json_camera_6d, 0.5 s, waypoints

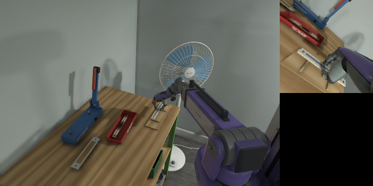R 117 96 1291, -4 83 55, -91 -26 33, 15, tips 15 34 121, 24 63 123, 7 64 122, -8 29 65, -17 31 57. Base. Camera 860, 4 -83 -56
{"arm": {"position": [0.117, 0.096, 1.291], "rotation": [-0.417, 0.491, -0.765, -0.908, -0.261, 0.327], "gripper": 0.015, "thumb": [0.015, 0.034, 0.121], "index": [0.024, 0.063, 0.123], "middle": [0.007, 0.064, 0.122], "ring": [-0.008, 0.029, 0.065], "little": [-0.017, 0.031, 0.057]}, "base": [0.000, 0.000, 0.000]}

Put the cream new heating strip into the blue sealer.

{"arm": {"position": [-0.058, 0.103, 1.194], "rotation": [-0.393, 0.496, -0.774, -0.919, -0.249, 0.307], "gripper": 0.000, "thumb": [0.017, 0.051, 0.114], "index": [0.022, 0.054, 0.120], "middle": [0.006, 0.054, 0.118], "ring": [-0.008, 0.029, 0.063], "little": [-0.017, 0.031, 0.058]}, "base": [0.000, 0.000, 0.000]}
